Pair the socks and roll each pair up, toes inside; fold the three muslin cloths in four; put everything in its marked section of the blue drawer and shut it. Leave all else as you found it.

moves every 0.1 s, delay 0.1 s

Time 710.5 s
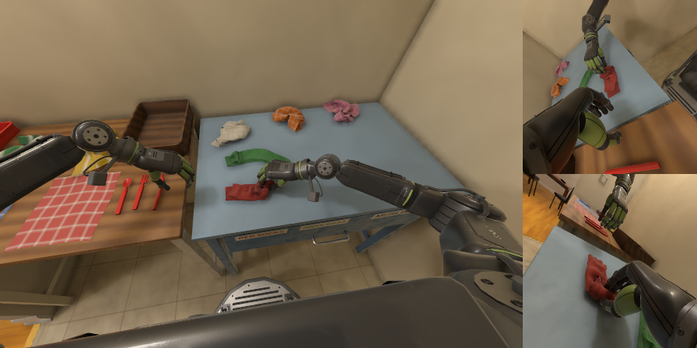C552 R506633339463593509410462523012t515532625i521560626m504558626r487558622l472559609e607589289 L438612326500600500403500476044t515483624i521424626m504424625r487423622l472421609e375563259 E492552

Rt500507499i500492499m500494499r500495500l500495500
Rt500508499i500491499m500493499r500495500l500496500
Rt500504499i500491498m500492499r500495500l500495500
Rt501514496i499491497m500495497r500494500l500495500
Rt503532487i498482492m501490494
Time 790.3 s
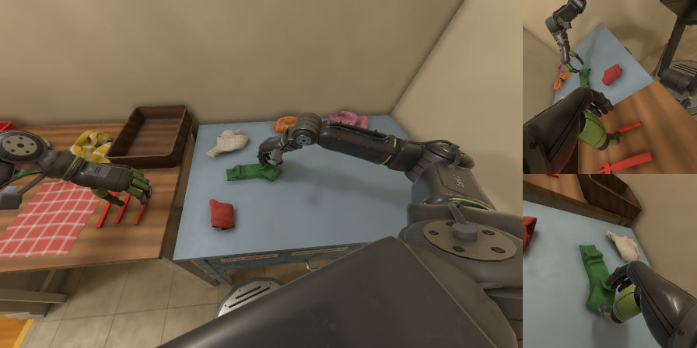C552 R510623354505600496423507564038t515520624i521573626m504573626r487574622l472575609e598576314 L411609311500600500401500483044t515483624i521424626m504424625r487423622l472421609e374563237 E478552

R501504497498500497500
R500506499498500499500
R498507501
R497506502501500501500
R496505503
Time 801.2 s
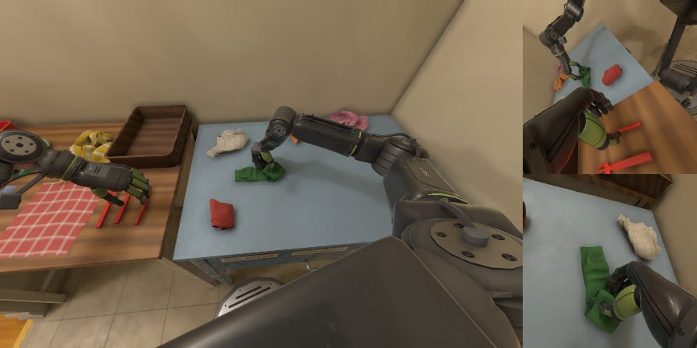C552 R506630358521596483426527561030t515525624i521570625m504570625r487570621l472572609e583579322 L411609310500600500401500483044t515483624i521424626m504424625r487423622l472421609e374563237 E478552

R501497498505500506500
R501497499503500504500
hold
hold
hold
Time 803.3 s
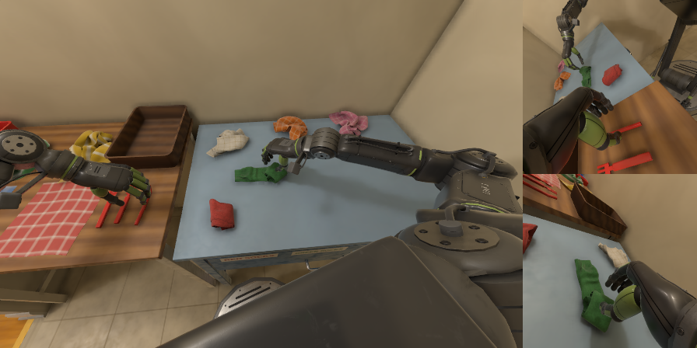C552 R511620354483598513423478561031t515524624i521570625m504570625r487571621l472572609e608574305 L411609311500600500401500483044t515483624i521424626m504424625r487423622l472421609e374563237 E478552

R503498497502500502500
R501498498501500501500
hold
R500499499
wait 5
R499499499
hold
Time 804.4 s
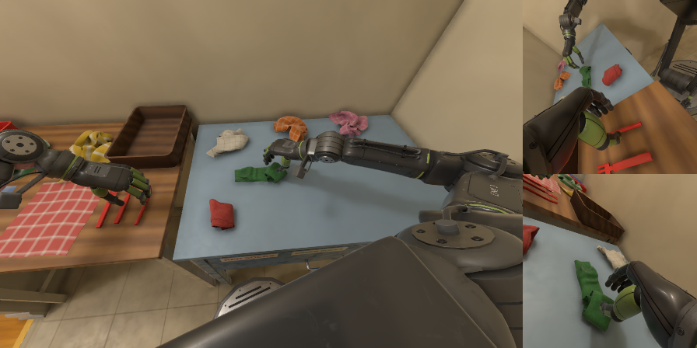C552 R512620353480597516424474559031t515524624i521570625m504570625r487571621l472572609e611572302 L411609311500600500401500484044t515483624i521424626m504424625r487423622l472421609e374563237 E478552

R500499499
hold
R501499499t500494500i500505500m500505500r500505500l500505500
R502500499
R503501498501500501500
R504501498501500502500
R506501498502500502500
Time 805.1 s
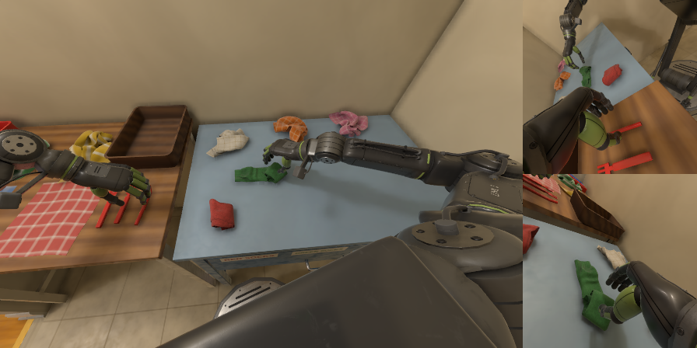C552 R513620353479596516424474559041t515519624i521575625m504575625r487575621l472577609e611572302 L411609311500600500401500483044t515483624i521424626m504424625r487423622l472421609e374563237 E478552

R508502498502500502500
R508504498502500503500
R509504498502500503500
R510504497502500503500
R509504497502500503500
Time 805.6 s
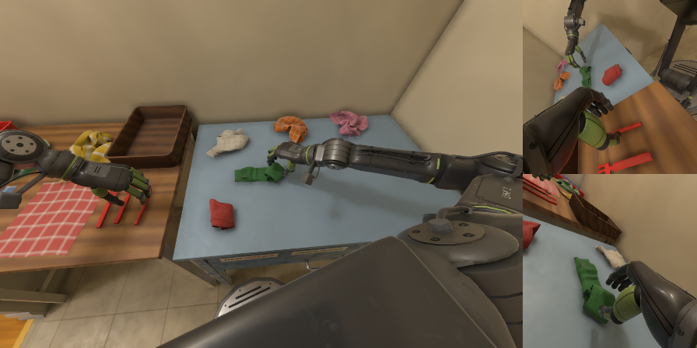C552 R517622352475595519425468558042t515518624i521575625m504575625r487576621l472577609e615569298 L411609311500600500401500483044t515483624i521424626m504424625r487423622l472421609e374563237 E478552

R507505498502500502500
R506506498502500502500
R504507498
R503508499501500501500
R501509500
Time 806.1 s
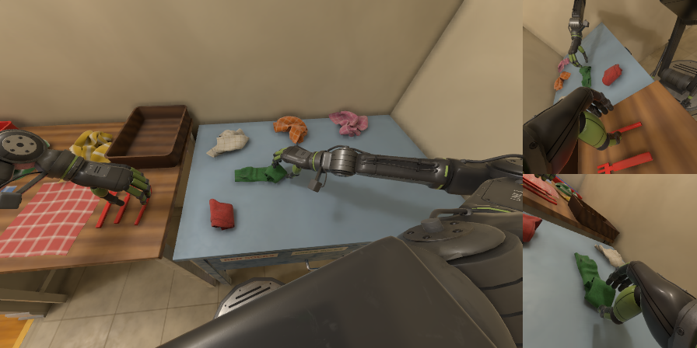C552 R520626352471593522426463557042t515518624i521575625m504575625r487576621l472577609e617568295 L411609311500600500401500483044t515483624i521424626m504424625r487423622l472421609e374563237 E478552

R499509500
R498508500
R498507500
R499506500
R498504500
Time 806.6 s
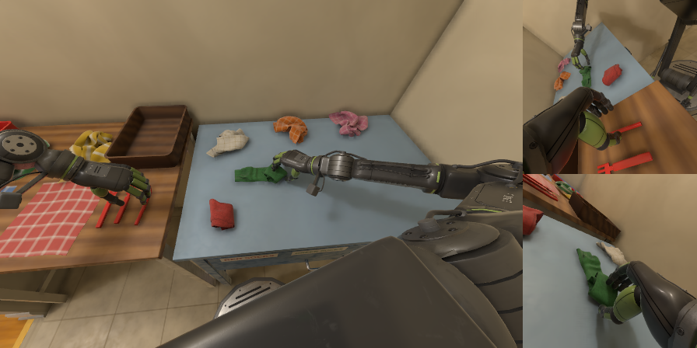C552 R520631352470593523427463557042t515518624i521575625m504575625r487576621l472577609e616572295 L411609311500600500401500483044t515483624i521424626m504424625r487423622l472421609e374563237 E478552

R498502500
R499501500
hold
hold
R500500500t500505500i500495500m500495500r500495500l500494500
hold
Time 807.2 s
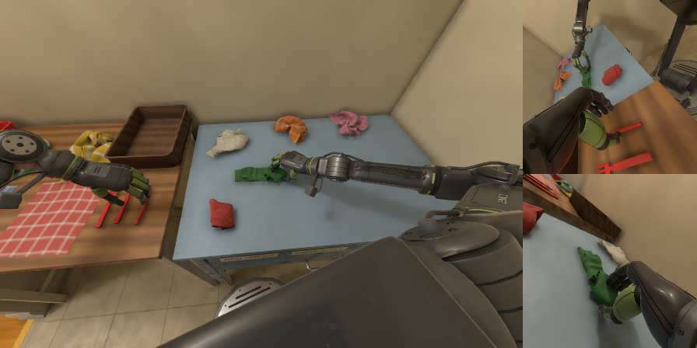C552 R519632353470593523427463557041t515519624i521575625m504575625r487576621l472577609e615573295 L411609311500600500401500483044t515483624i521424626m504424625r487423622l472421609e374563238 E478552

R499500500i500495500r500495500l500494500
Rt500503500i500495500m500495500r500495500l500495500
R500499499t500503500i500495500l500495500
Rt500503500i500495500m500496500r500496500l500495500
Rt500504500i500494500m500495500r500496500l500495500
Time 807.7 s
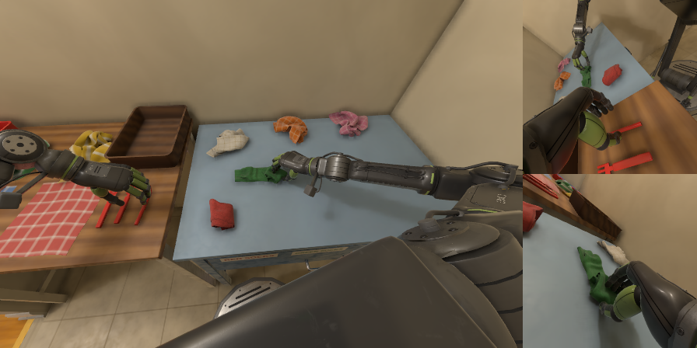C552 R519633353470593523427463557027t515525624i521566626m504567625r487567621l472567609e615574295 L411609311500600500401500484044t515483624i521424626m504424625r487423622l472421609e374563237 E478552

Rt500504500i500494500r500496500l500495500
Rt500504500i500494500m500495500r500496500l500495500
Rt500504500i500494500m500495500r500496500l501495500
Rt500504500i500494500m500495500r500496500l501495500
Rt500504500i500494499m500495500r500495500l500495500
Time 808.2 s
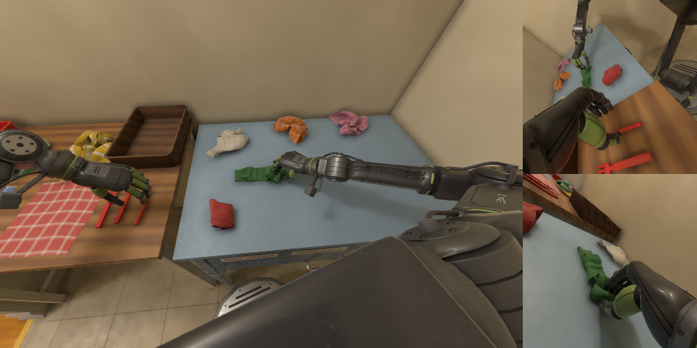C552 R519633353470593523427463557015t515530624i521559626m504561625r487562621l472560609e615574295 L411609311500600500401500483044t515483624i521424626m504424625r487423622l472421609e374563237 E478552

Rt500504500i500493499m500495500r500495500l500495500
Rt500504500i500494499m500495500r500495500l500495500
Rt500505500i500495500m500495500r500495500l500495500
Rt500505500i500495499m500495500r500495500l500495500
Rt500506500m500494500r500495500
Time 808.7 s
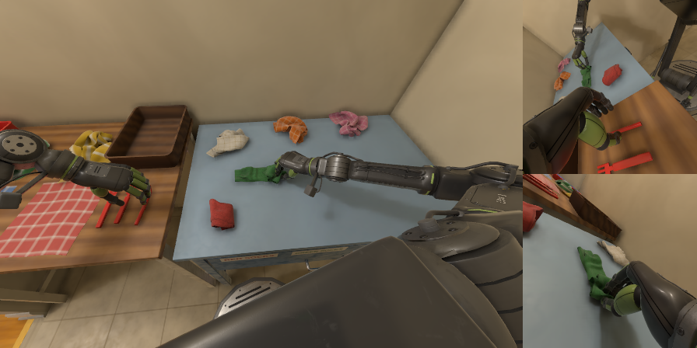C552 R519633353470593523427463557004t515534625i521552626m504553626r487554622l472553609e615574295 L411609311500600500401500483044t515483624i521424626m504424625r487423622l472421609e374563237 E478552

Rt500508499m500494499r500495500
Rt500505499i499498499m500498499r500496500
Rt502522492i498489495m501494496r500497500
Rt505537482i497480491m501489494
Rt507546473i497473486m501486492
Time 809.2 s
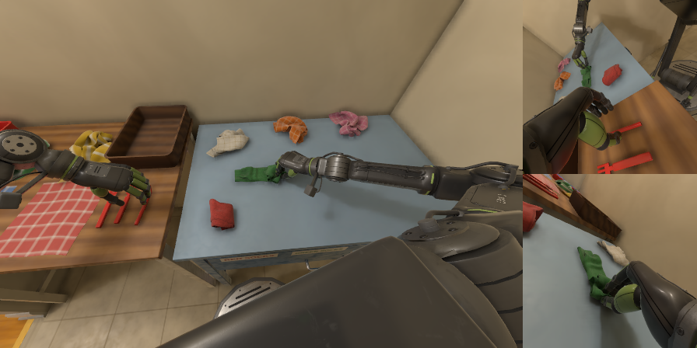C552 R519633353470593523427463557000t515536625i521551626m504551626r487548622l472549609e615573295 L411609311500600500401500483044t515483624i521424626m504424625r487423622l472421609e374563237 E478552

hold
hold
R499500500
hold
Rm500485492
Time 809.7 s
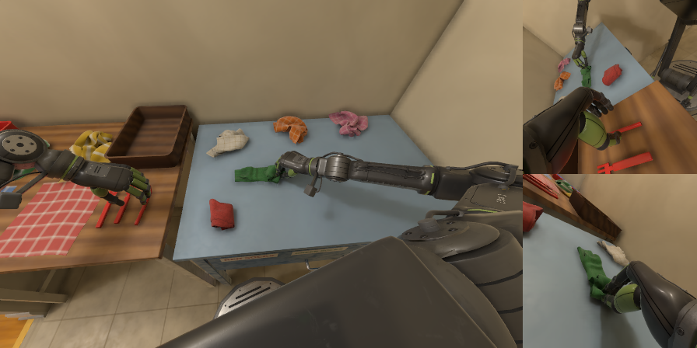C552 R519633353470593523427463557000t515538625i522551626m505551626r487547622l472549609e615574296 L411609311500600500401500483044t515483624i521424626m504424625r487423622l472421609e374563237 E478552

R499500499
R499500500
R499500500t506545473
hold
R499500500
hold
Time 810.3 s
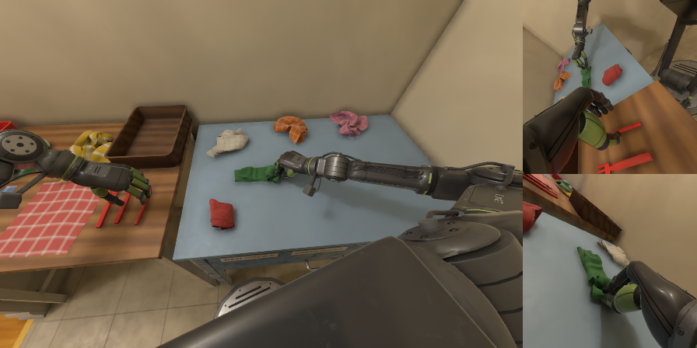C552 R518633353470593523427463557000t515538625i522551626m504550626r487547622l472549609e615574296 L411609311500600500401500483044t515483624i521424626m504424625r487423622l472421609e374563238 E478552

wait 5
R499500500
hold
R500500499
hold
hold
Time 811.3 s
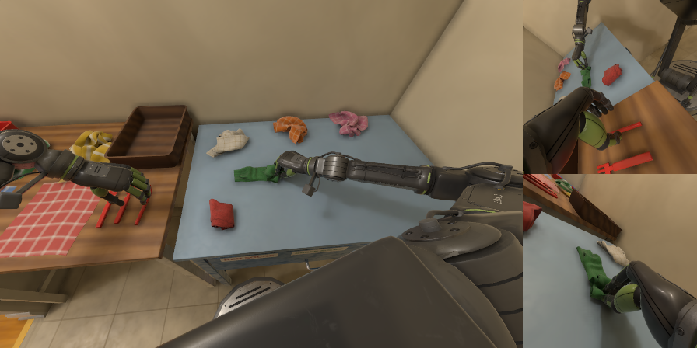C552 R518633354470593523427463557000t515538625i522551626m504550626r487547622l472549609e614575296 L411609311500600500401500483044t515483624i521424626m504424625r487423622l472421609e374563238 E478552

R499499500499499499500
R499498500498498497500
R498495501496498494500
R496493502494497492500
R494491502493496490500e489490519
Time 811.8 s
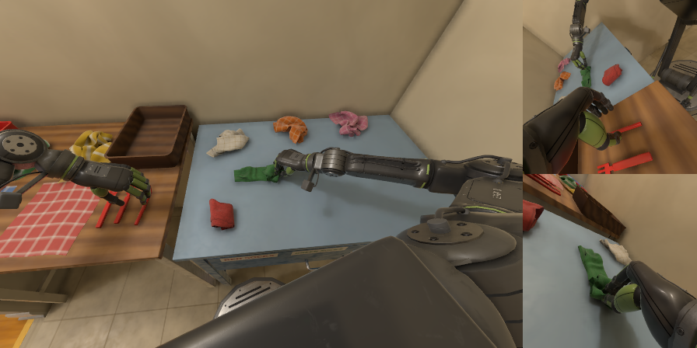C552 R518632354476595518423470557000t515538625i522551626m504550626r487547622l472549609e613572299 L411609311500600500401500483044t515483624i521424626m504424625r487423622l472421609e374563238 E478552

R494491502492495488500
R493491502492493487500
R491491500493492487500
R489491500494492488500
R489492500494492488500
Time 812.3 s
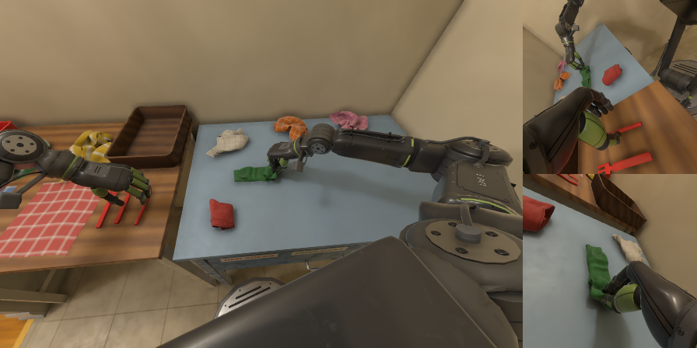C552 R514628355499600502412498548000t515538625i522551626m504550626r487547622l472549609e603570311 L411609311500600500401500483044t515483624i521424626m504424625r487423622l472421609e374563237 E478552

R489493501494492488500
R489493501494492488500
R489494500495492488500
R489495500495492487500
R489496500496492486500
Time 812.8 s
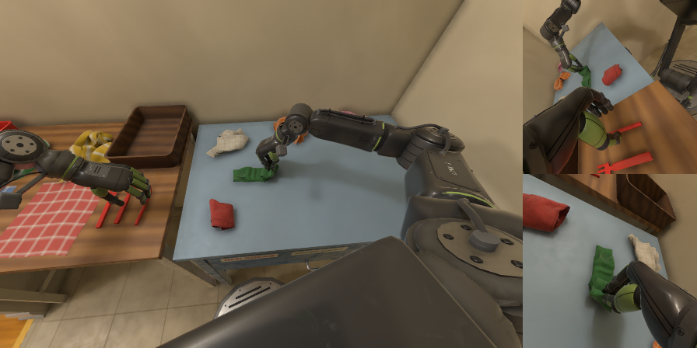C552 R509625355520598493409521535000t515539625i522551626m504550626r487547622l472549609e592571320 L411609311500600500401500483044t515483624i521424626m504424625r487423622l472421609e374563237 E478552

R489497499497492486500
R489497499497491487500
R490498499497491487500
R490499499497492487500
R490500498497492487500
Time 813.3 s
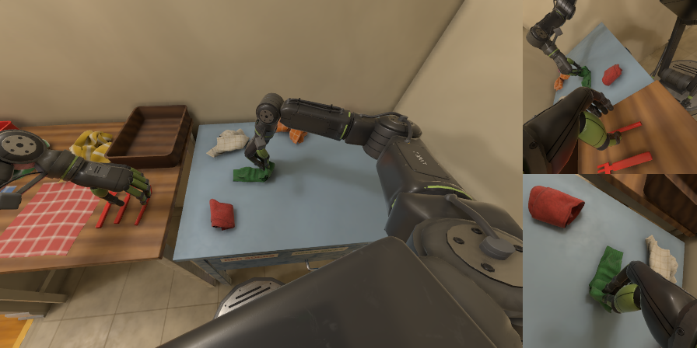C552 R504624355548587492414548517000t515539625i522551626m504550626r487547622l472549609e571569330 L411609310500600500401500483044t515483624i521424626m504424625r487423622l472421609e374563237 E478552

R490501498498491488500
R490502498499491488500
R490504497499492489500
R491506496500492491500
R492506497500493492500
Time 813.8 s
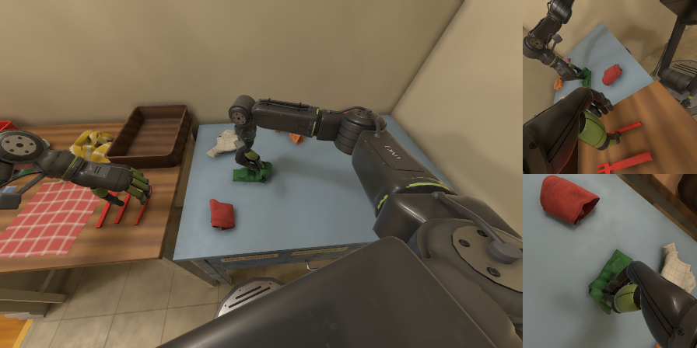C552 R499625354565576497424565504000t515539625i522551626m504550626r487547622l472549609e558568332 L411609310500600500401500484044t515483624i521424626m504424625r487423622l472421609e375563237 E478552

R493505498500494493500
R496503498500495495500
R498501498500497498500
R500500498500499499500
R501500499
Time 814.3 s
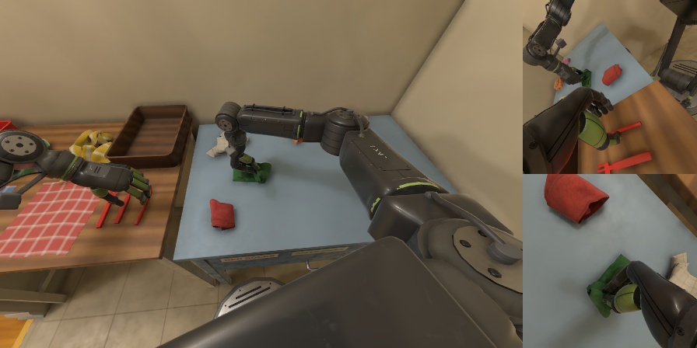C552 R497627354572570503430572497000t515539625i522551626m504550626r487547622l472549609e549569332 L412609310500600500401500484044t515483624i521424626m504424625r487423622l472421609e375563237 E478552

hold
hold
hold
hold
R502499499
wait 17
Ri496473485
hold
hold
R500500499
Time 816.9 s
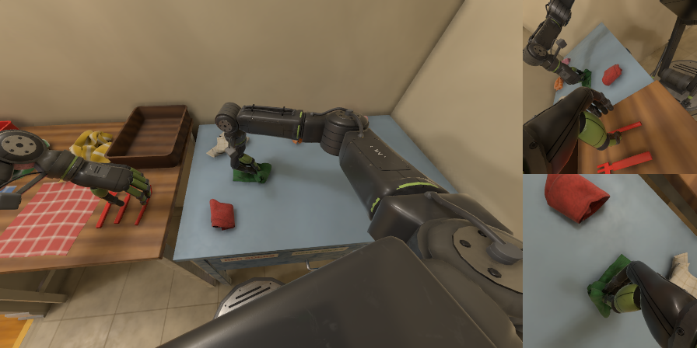C552 R497627354572569503431572497000t515539625i522551626m504550626r487547622l472549609e549569332 L411609310500600500401500483044t515483624i521424626m504424625r487423622l472421609e375563237 E478552

R499500499500499500500
R496500499
R494500498500498500500
R494501498
R495501498500499500500
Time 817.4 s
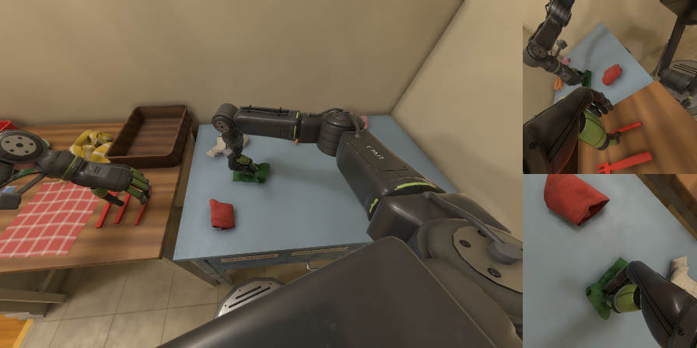C552 R494628353572569505431572496000t515539625i522551626m504550626r487547622l472549609e546569332 L411609310500600500401500483044t515483624i521424626m504424625r487423622l472421609e375563237 E478552

R496501498500499500500
R497500499
hold
hold
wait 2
R501499499500499504500t505539478i496477488m501489493r500503500l499502500
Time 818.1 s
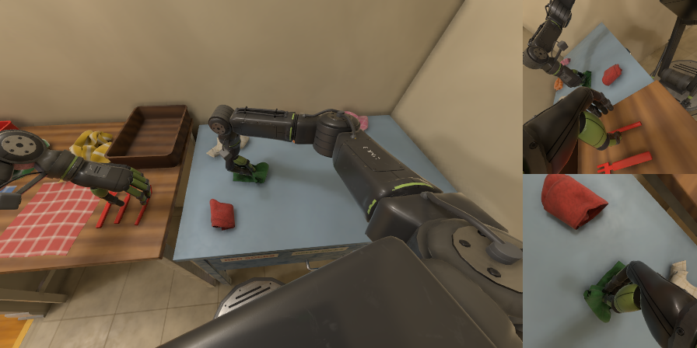C552 R492628353572569505431572495000t515539625i522551626m504550626r487547622l472549609e545569332 L411609310500600500401500483044t515483624i521424626m504424625r487423622l472421609e375563237 E478552

R500500499499499508500t502518491i498495496m500503497r500508500l498510502
R500500499499500509500t500490499i499516500m498518499r498526502l499522501
R500499499499500509500t499479500i500522500m497521500r499528501l501523500
R499499499499500509500t500474501i499522499m498518500r501519499
R499499499499500509500t500484501i500513499m499511500l501508499
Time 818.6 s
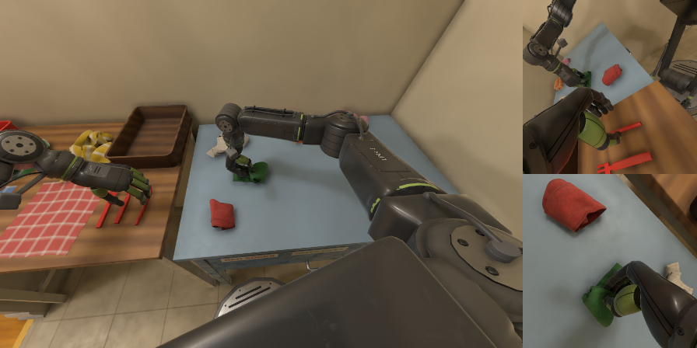C552 R492629353563578505423563493017t515533623i521564626m505565625r486569623l471568611e550571332 L411609310500600500401500483044t515483624i521424626m504424625r487423622l472421609e375563237 E478552

R499499499499500509500t500495500i499504500m499505500r501501499l501504499
R500498499500500508500t500501500m500502500
R499498499500500508500i500499500
R499499499499500509500l500501500e511501499
R499499500499501509500
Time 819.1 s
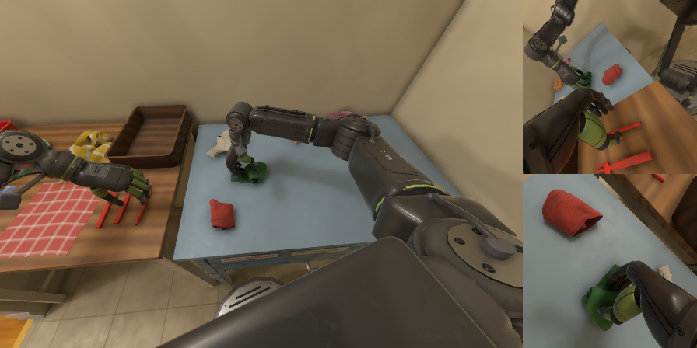C552 R490629353550587504414550493042t515518624i521576626m504575625r488576621l473577609e557573331 L411609310500600500401500483044t515483624i521424626m504424625r487423622l472421609e375563237 E478552

R499498500499501508500
R500497499499500508500
R501497499500500508500
R502497499500500505500
hold
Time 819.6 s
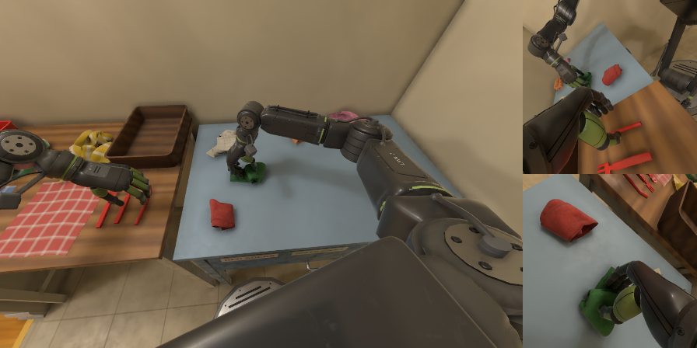C552 R489628353534594503406535493042t515518624i521575625m504575625r488576621l472578609e565574330 L411609310500600500401500483044t515483624i521424626m504424625r487423622l472421609e375562237 E478552

hold
hold
hold
R501498499500500502500
R501496499500501503500
R502493500500501505500
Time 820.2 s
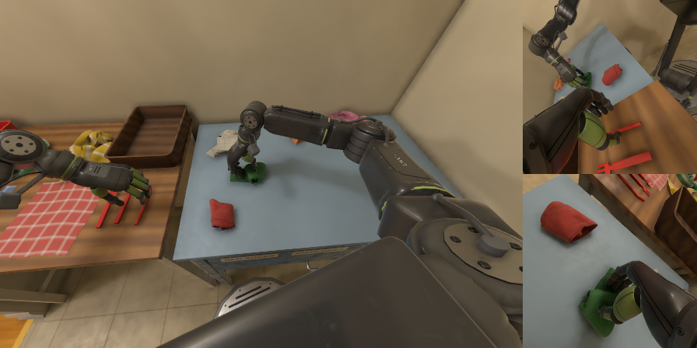C552 R489628353532595503406532493042t515518624i521575625m504575625r488576621l472578609e566574330 L411609310500600500401500483044t515483624i521424626m504424625r487423622l472421609e375562237 E478552

R503491500500501507500
R505491500500502509500
R508490499499503511500
R510490500499503513500
R512490500500504515500
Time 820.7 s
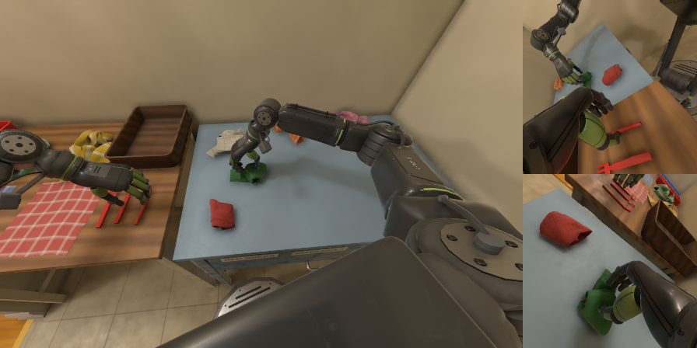C552 R490624353517599501402517496042t515519624i521575625m504576625r488576621l472578609e573575327 L411609310500600500401500483044t515483624i521424626m504424625r487423622l472421609e375562237 E478552

R514491501500504516500
R516493501500504516500
R518495501500504516500
R518496500500504516500
R516496500500504514500
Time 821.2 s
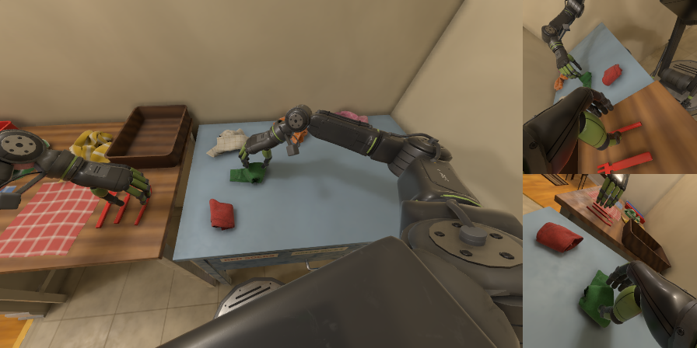C552 R497620354487599501401487503042t515519624i521575625m504576625r488576621l472578609e591577319 L411609310500600500401500483044t515483624i521424626m504424625r487423622l472421609e374563237 E478552

R514497500500503512500
R511498501500503510500
R509498500500502508500
R506498500500501506500
R504498500500501504500
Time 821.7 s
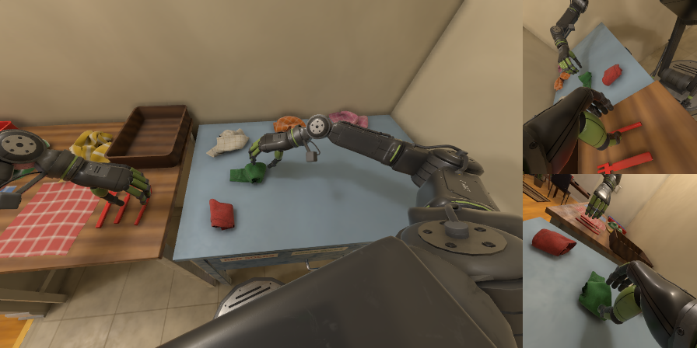C552 R503619355467594503406467508042t515519624i521575625m504576625r488576621l472578609e602578309 L411609311500600500401500483044t515483624i521424626m504424625r487423622l472421609e374563237 E478552

hold
hold
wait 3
R499499498
hold
hold
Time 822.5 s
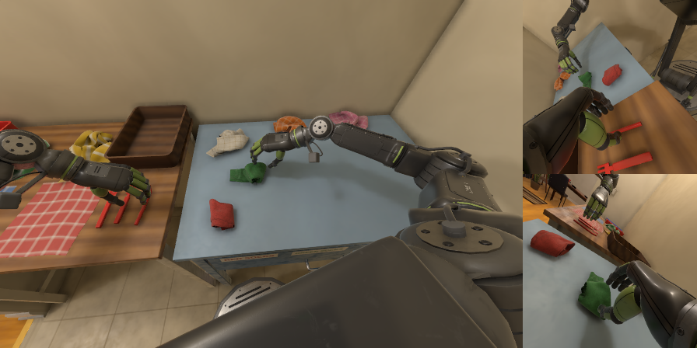C552 R503619355466594503407466509042t515519624i521575625m504576625r488576621l472578609e602578309 L411609311500600500401500483044t515483624i521424626m504424625r487423622l472421609e374563237 E478552

hold
R501500499
R501502500501500501500e500499500
R501505501
R502508501500500501500
R502511501500500502500
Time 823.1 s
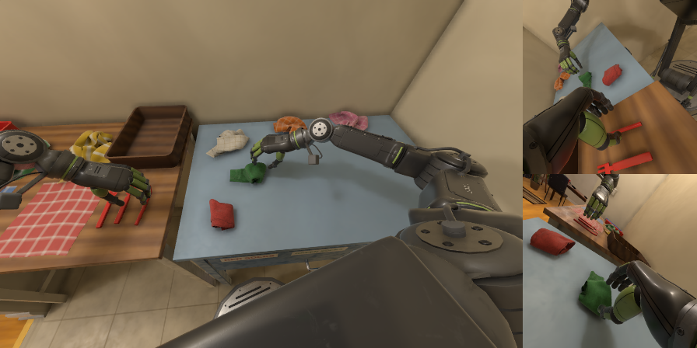C552 R503621355465594504407465509042t515519624i521575625m504576625r488576621l472578609e602578309 L411609311500600500401500483044t515483624i521424626m504424625r487423622l472421609e374563237 E478552

R501511501
R500511500
R500511500500500501500
R499510499
R498509499
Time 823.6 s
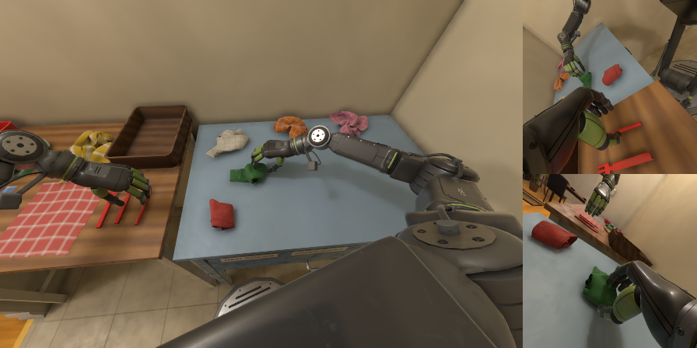C552 R504628356463593504408463509042t515519624i521575625m504576625r488576621l472578609e601582308 L411609311500600500401500483044t515483624i521424626m504424625r487423622l472421609e374563237 E478552

R498508500
R498507500
R497505499
R497503499
R498502499
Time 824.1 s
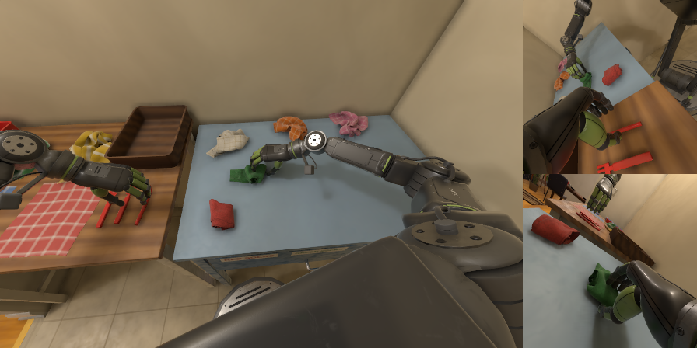C552 R502632356463593504408462509042t515519624i521575625m504576625r488576621l472578609e600585308 L411609311500600500401500483044t515483624i521424626m504424625r487423622l472421609e374563237 E478552

hold
R500500499
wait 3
R499499499t500504500i500496500m500495500r500495500l500495500
hold
R499499500t500504500i500496500m500495500r500495500l500495500
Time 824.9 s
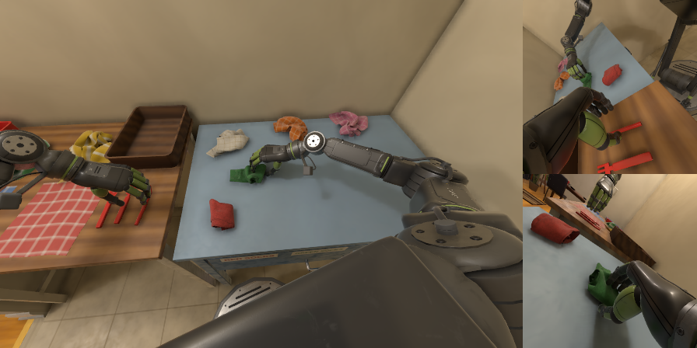C552 R502632356463593504408463509036t515521624i521572625m504572625r488572621l472574609e599585308 L411609311500600500401500483044t515483624i521424626m504424625r487423622l472421609e374563237 E478552

Rt500504500i500496500m500495500r500495500l500495500
R499500499i500496500m500495500r500495500l500495500
R499500499t500503500i500496500m500495500r500495500l500495500
R499500499t500504500i500496500m500495500r500495500l500495500
R499499499i500496500m500495500r500495500l500495500
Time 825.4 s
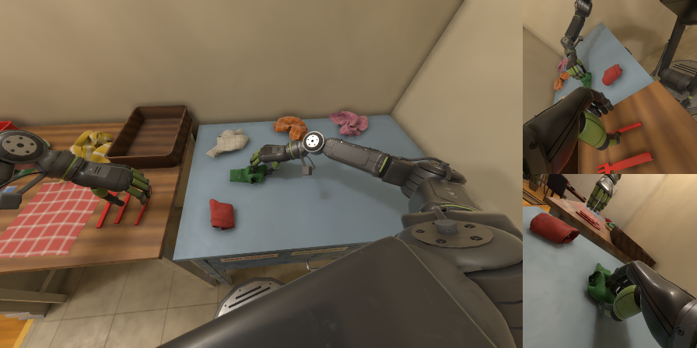C552 R501633356463593504408462509027t515525624i521568625m504566625r488566621l472568609e599585308 L411609311500600500401500483044t515483624i521424626m504424625r487423622l472421609e374563237 E478552

R499500499t500504500i500495500m500495500r500495500l500495500
R499500499t500504500i500495500m500495500r500495500l500495500
Rt500504500i500495500m500495500r500495500l500495500
R500500499t499505500i500494500m500494500r500495500l500495500
R499500499t499505500i500494500m500494500r500495500l501495500
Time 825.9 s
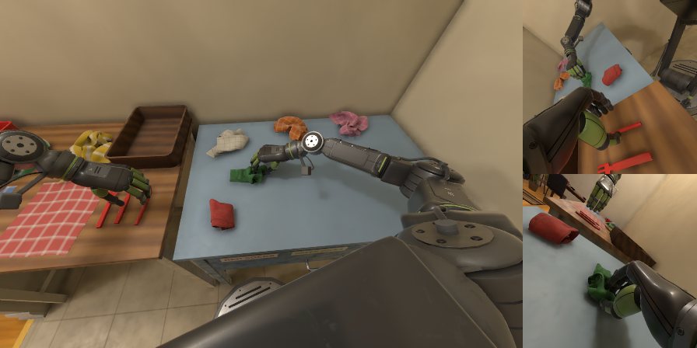C552 R500633356463593504408462509016t516530625i521563626m504560626r488558622l472559609e598586308 L411609311500600500401500483044t515483624i521424626m504424625r487423622l472421609e374563237 E478552

Rt500506500i500493500m500493500r500495500l501495500
Rt500507499i500492499m500493499r500495500l500495500
Rt500507499i500492499m500492499r500495500l500495500
Rt500508500i500491499m500492499r500495500l500495500
Rt500503500r500496500
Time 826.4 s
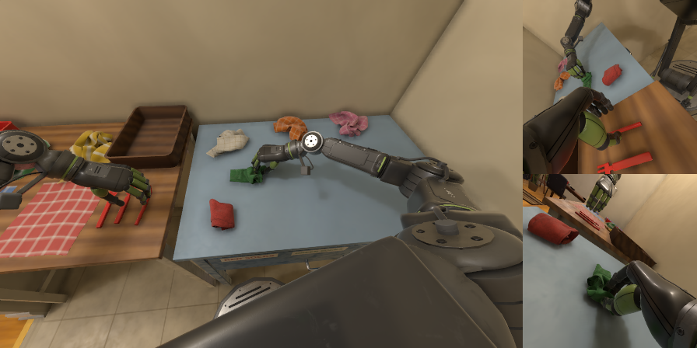C552 R500632356462593504408462509006t515534625i521556627m504552627r487550622l472552609e598586309 L411609311500600500401500483044t515483624i521424626m504424625r487423622l472421609e374563237 E478552

Rt502521493i499487495m501492496
Rt504539482i498478490m502487493
Rt507549472i497472486m502484491
Ri497472486
hold
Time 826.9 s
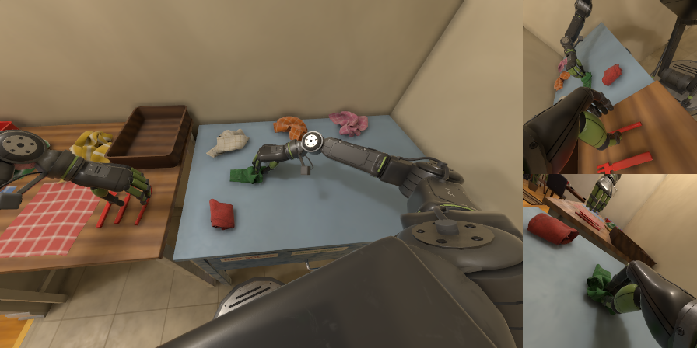C552 R500632356462593504408462509001t515536625i521553626m504551627r487547622l472549609e598586309 L411609311500600500401500483044t515483624i521424626m504424625r487423622l472421609e374563237 E478552

Rt506547472
Rm502483490
R500502499
R500501499500500499500t506547472
R500500499500500498500
R499499499500500496500m503484491
R497497499500500495500
R496494500500499493500i496472486
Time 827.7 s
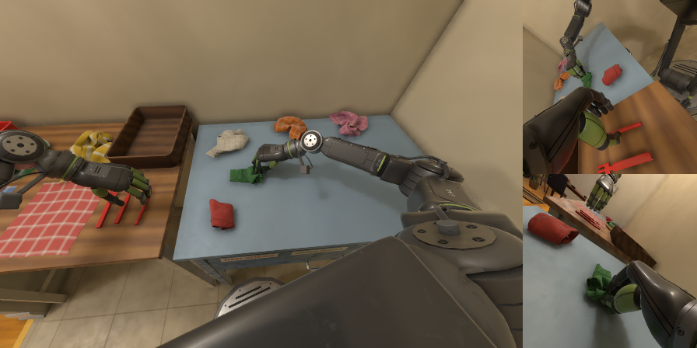C552 R500632356465594504407465509000t516536625i522553626m503550627r488547622l472549609e597585310 L411609311500600500401500483044t515483624i521424626m504424625r487423622l472421609e374563237 E478552

R495492500499499491500
R493490499499499490500
R492490499499499488500t506547472e486487517
R491490499499499486500
R491490499500499485500
